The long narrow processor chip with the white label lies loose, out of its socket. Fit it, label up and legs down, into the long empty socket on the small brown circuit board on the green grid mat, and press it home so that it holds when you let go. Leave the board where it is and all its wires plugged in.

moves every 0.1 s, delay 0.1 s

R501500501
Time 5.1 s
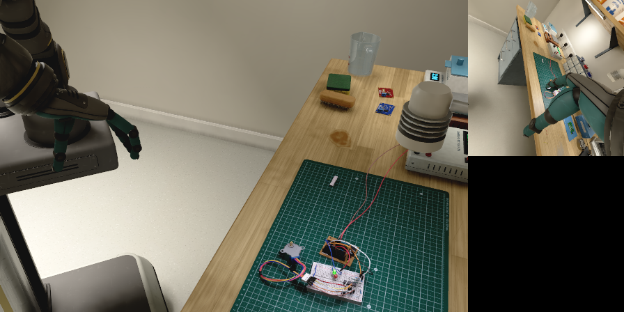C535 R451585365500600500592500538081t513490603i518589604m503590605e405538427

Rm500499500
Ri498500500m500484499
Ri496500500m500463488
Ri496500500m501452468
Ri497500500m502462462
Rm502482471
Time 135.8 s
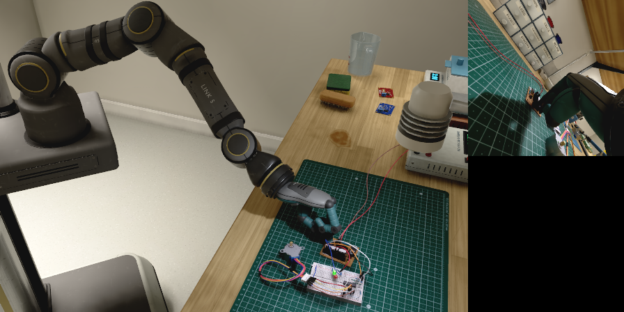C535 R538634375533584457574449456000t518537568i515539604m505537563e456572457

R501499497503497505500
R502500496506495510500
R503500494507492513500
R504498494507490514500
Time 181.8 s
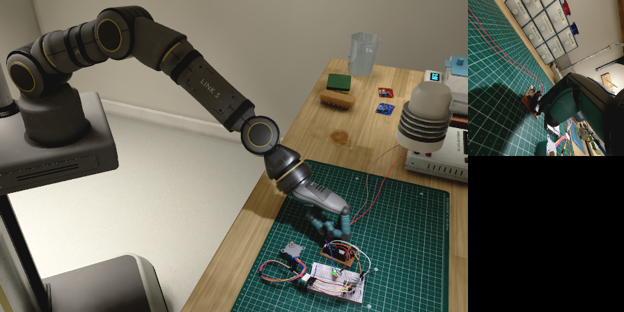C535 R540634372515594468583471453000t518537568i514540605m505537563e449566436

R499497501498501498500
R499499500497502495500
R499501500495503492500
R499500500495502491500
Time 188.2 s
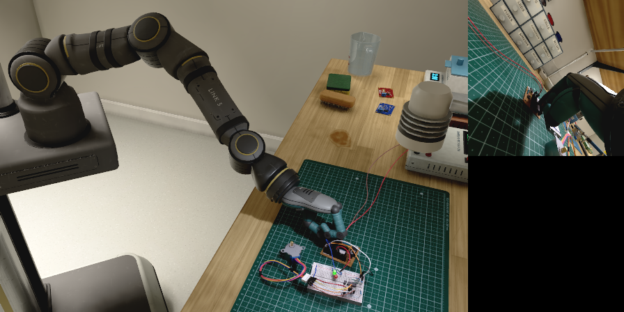C535 R540635372532584456574449456000t518537568i514540605m505537563e458578457

hold
hold
hold
hold
hold
R501499500
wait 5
R500500501
hold
hold
hold
R500498500
R500496500
R500494500
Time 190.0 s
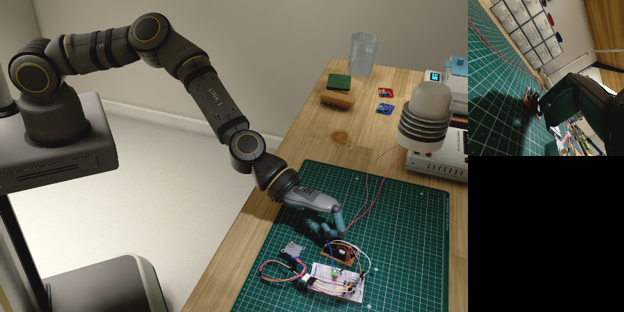C535 R540635372532584456574449456000t518537568i514540605m505537563e458578457

R499494500
R498496501502500502500
R496497502503500505500
R494498503504500507500
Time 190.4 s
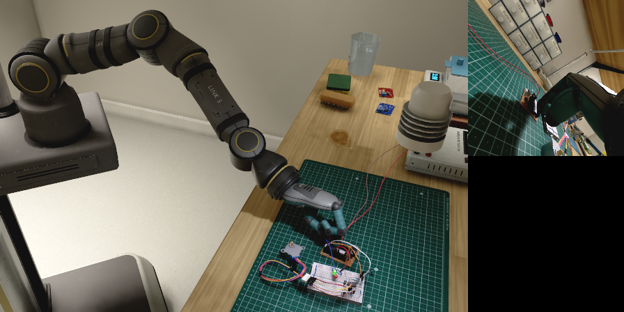C535 R540633372531585457574450455000t518537568i514540605m505537563e457575456

R494498504504500507500
R494499504505500507500
R494499505505500507500
R494500505505500508500
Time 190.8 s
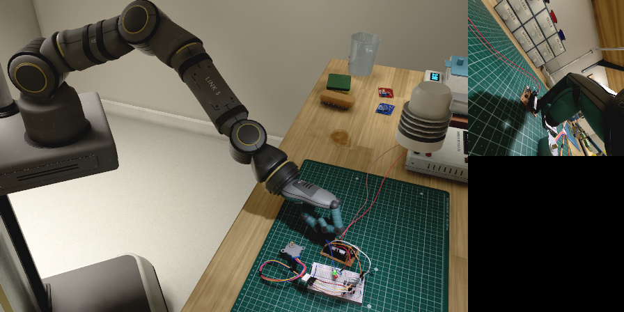C535 R538633373525589461577458453000t518537568i514540605m505537563e454568451

R494499505505500508500
R494499504505500508500
R494498504504500507500
R496499503503499505500
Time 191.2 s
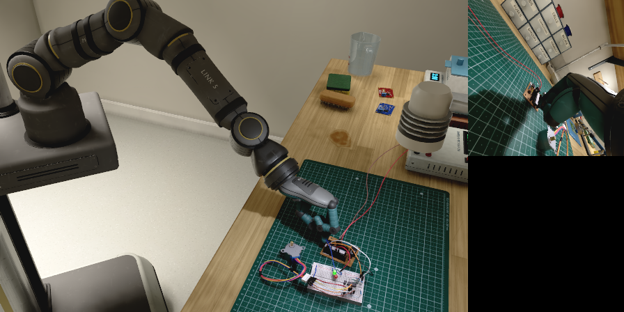C535 R535633375517592466581467451000t518537568i514540605m505537563e449562444

R498501502
R499503500
R500505500
R500505500
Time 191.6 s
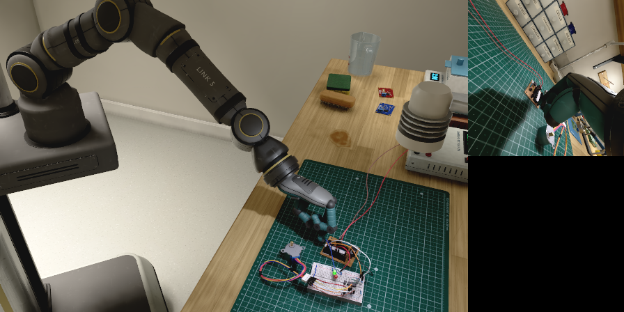C535 R534634375514594467582471451000t518537568i514540605m505537563e448561442

hold
hold
hold
hold
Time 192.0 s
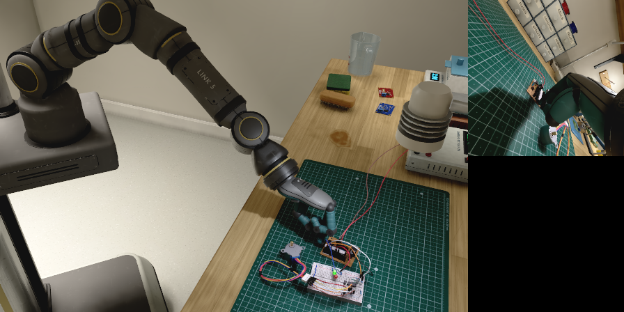C535 R534635375514594468582471451000t518537568i514540605m505537563e449562442

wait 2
R500500500
R500500499
R501500499
R501500499
R501500499
R501500499
hold
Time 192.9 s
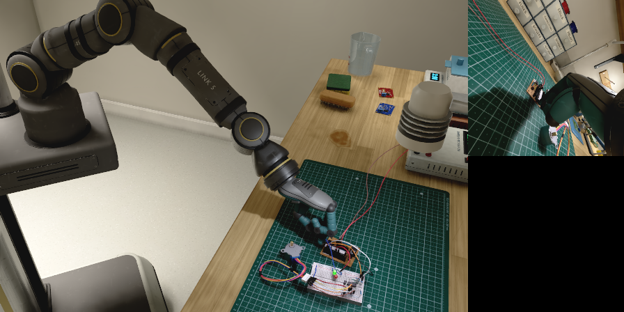C535 R535635375514594468582471451000t518537568i514540605m505537563e449562441

hold
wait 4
R501500500
R502500500
hold
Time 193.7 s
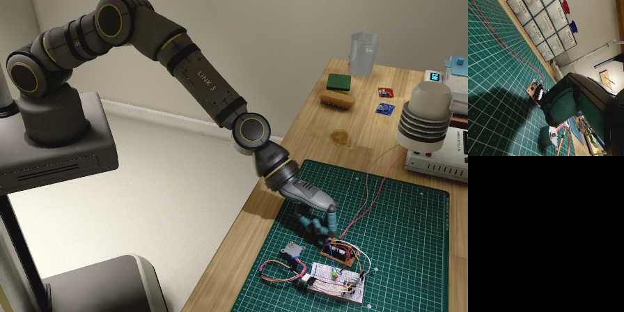C535 R535635374514594468582471451000t518537568i514540605m505537563e449563441

hold
hold
hold
hold
hold
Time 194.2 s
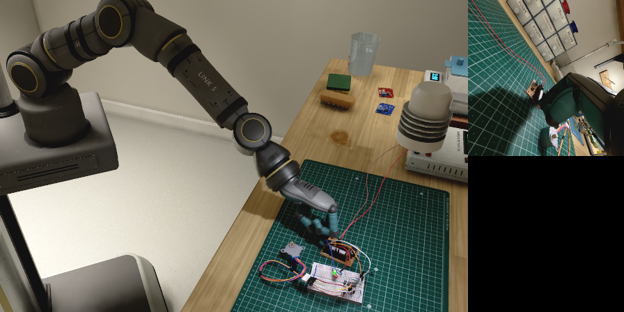C535 R535635374514594468582471451000t518537568i514540605m505537563e449563441

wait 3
R500499501
R499498501
R499497501
R499496500
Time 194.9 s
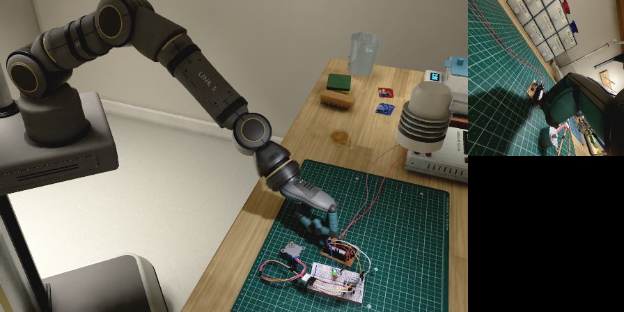C535 R535635375514594468582471451000t518537568i514540605m505537563e449563441

R501496500
R502497499
hold
R502500499
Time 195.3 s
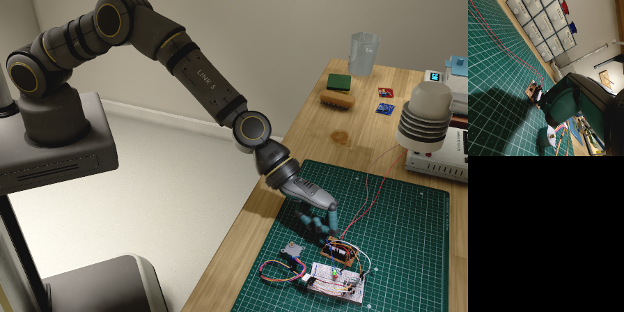C535 R535634374514594468582471451000t518537568i514540605m505537563e448562441

R501501499
R501502500
hold
R500501500
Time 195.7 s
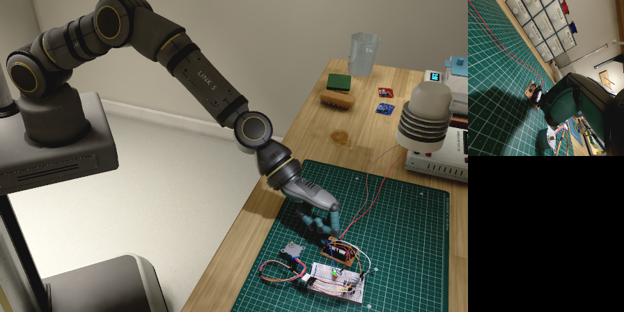C535 R536634374514594468582471451000t518537568i514540605m505537563e448563440

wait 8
R500500500
hold
hold
hold
R500500501
hold
hold
hold
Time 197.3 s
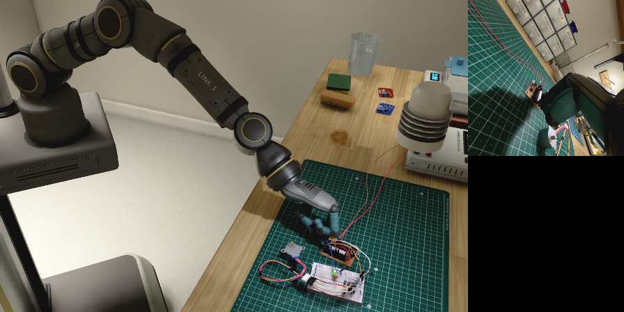C535 R536634374514594468582471451000t518537568i514540605m505537563e449563440

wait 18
R500500501
R499500501
hold
hold
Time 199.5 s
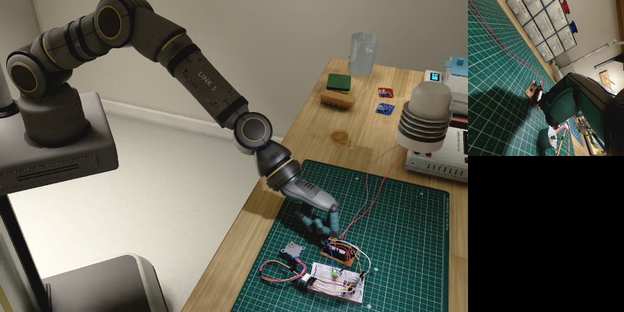C535 R535635374514594468582471451000t518537568i514540605m505537563e449563441

hold
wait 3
R501500501
hold
hold
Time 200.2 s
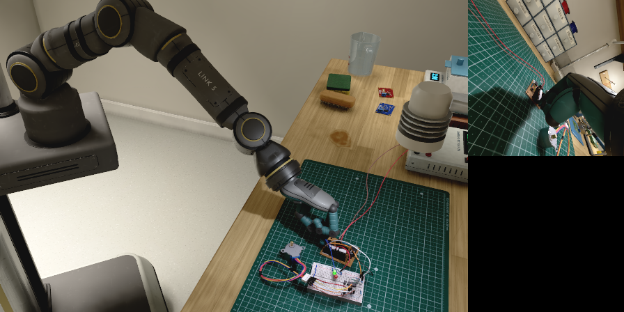C535 R535635374514594468582471451000t518537568i514540605m505537563e449563441

R501500501
hold
hold
hold
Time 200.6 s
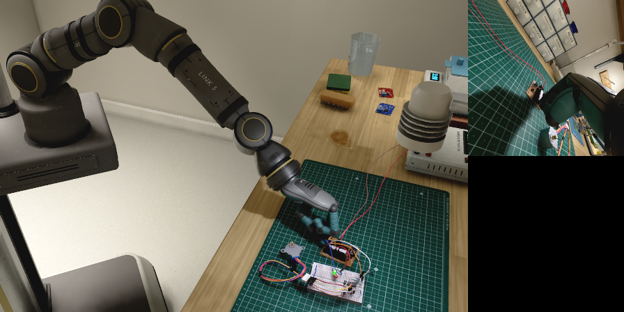C535 R536635375514594468582471451000t518537568i514540605m505537563e449563441

hold
hold
hold
R499499501
hold
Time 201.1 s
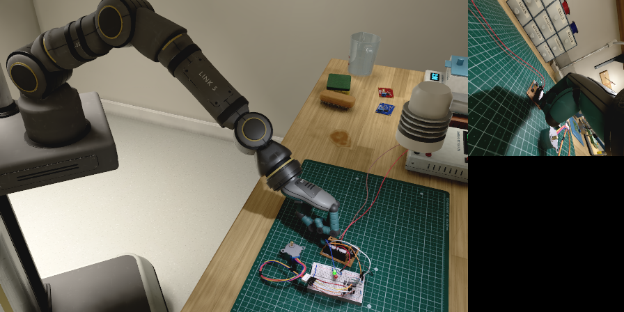C535 R536635375514594468582471451000t518537568i514540605m505537563e449563441

R499498502
R499498501
R499496501
R500495500
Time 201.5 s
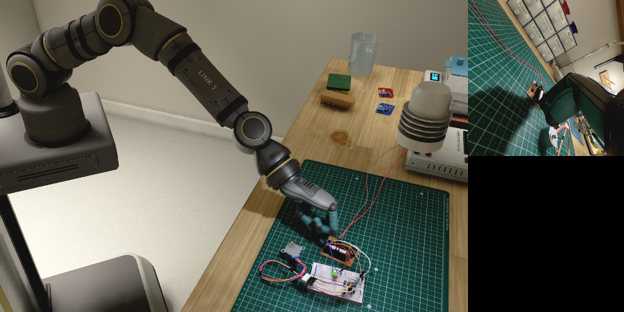C535 R535634375514594468582471451000t518537568i514540605m505537563e449562441

R504494498
R507495495
R510496493
R510498492e499509484
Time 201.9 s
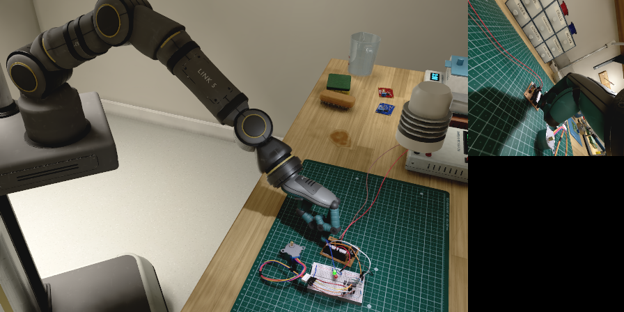C535 R537633374514594468582471451000t518537568i514540605m505537563e448563439

R508500494e499509486
R506502495
hold
R502503499
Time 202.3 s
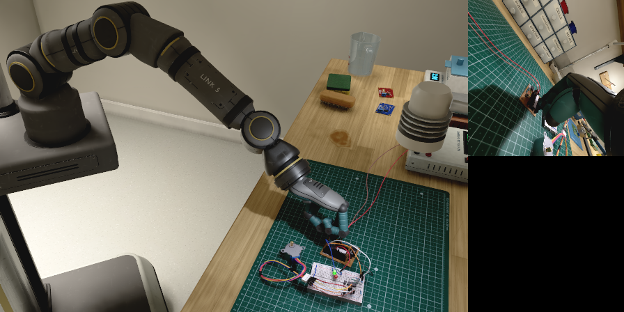C535 R539633372514594468582471451000t518537568i514540605m505537563e448566435

hold
hold
hold
hold
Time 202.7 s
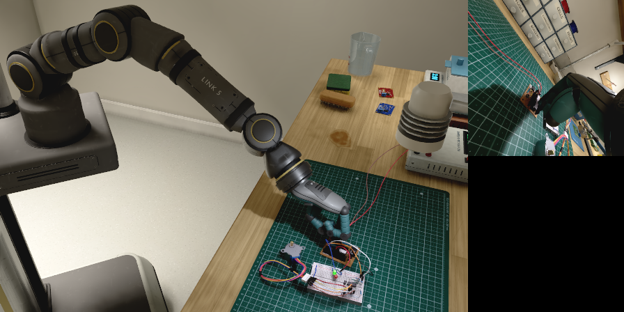C535 R539634372514594468582471451000t518537568i514540605m505537563e448566435

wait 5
R501501500
hold
R500502500
R500502500
R500502501
